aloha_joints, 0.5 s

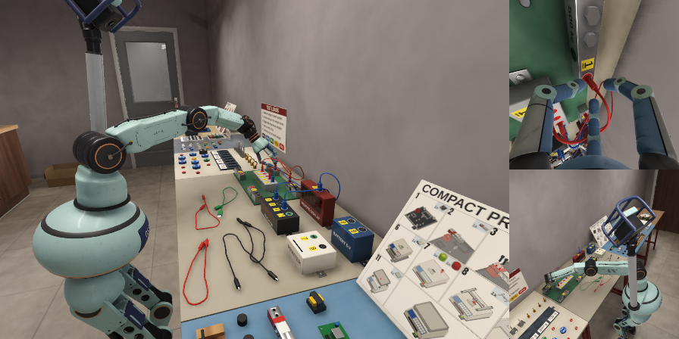R joints -37 69 33 -46 63 83, 683 341 76, 53 -33 -78, 69 -36 63, 33, tips 0 -24 147, 21 12 146, -21 12 147. Torso joints 287. Base. Camera 236 -915 499, 25 91 -33, 96 -27 -1
[-0.641, 1.208, 0.584, -0.798, 1.101, 1.452, 0.23, 0.000, -0.024, 0.147, 0.021, 0.012, 0.146, -0.021, 0.012, 0.147, 0.287, 0.000, 0.000, 0.000]

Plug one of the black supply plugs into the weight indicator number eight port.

[-0.648, 1.058, 0.761, -0.800, 1.098, 1.467, 0.23, 0.000, -0.024, 0.147, 0.021, 0.013, 0.147, -0.021, 0.012, 0.147, 0.287, 0.000, 0.000, 0.000]
